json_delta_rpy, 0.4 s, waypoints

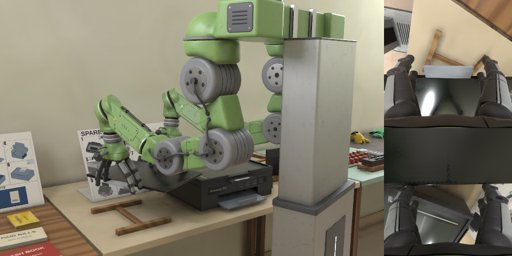R 532 -145 153, -2 14 -99, 99 13 0, 126, tips 19 -73 147, 18 75 146, -18 74 147, -18 -74 147. L 495 142 153, 2 -13 -99, 99 13 1, 126, tips 19 74 147, 18 -74 146, -18 -75 147, -18 73 147. Base. Camera -509 1009 567, 62 -77 -17, -78 -63 0

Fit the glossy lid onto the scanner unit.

{"right": {"position": {"x": 26.3, "y": -27.5, "z": -0.4}, "rotation": {"roll": 0.4, "pitch": -0.3, "yaw": 17.9}, "thumb": {"thumb_x": 4.4, "thumb_y": 0.9, "thumb_z": 0.0}, "index": {"index_x": 0.0, "index_y": -1.1, "index_z": 0.5}, "middle": {"middle_x": 0.0, "middle_y": -0.2, "middle_z": 0.1}, "ring": {"ring_x": 0.0, "ring_y": -0.3, "ring_z": -0.1}}, "left": {"position": {"x": -56.8, "y": -65.8, "z": 1.9}, "rotation": {"roll": -1.0, "pitch": 0.0, "yaw": 18.1}, "thumb": {"thumb_x": -0.1, "thumb_y": 0.0, "thumb_z": 0.0}, "index": {"index_x": 0.0, "index_y": -0.1, "index_z": -0.1}, "middle": {"middle_x": 0.0, "middle_y": 0.1, "middle_z": -0.2}, "ring": {"ring_x": 0.0, "ring_y": -0.1, "ring_z": -0.3}}, "base": {"forward": 0.1, "left": -0.3, "turn_left": 0.0}}
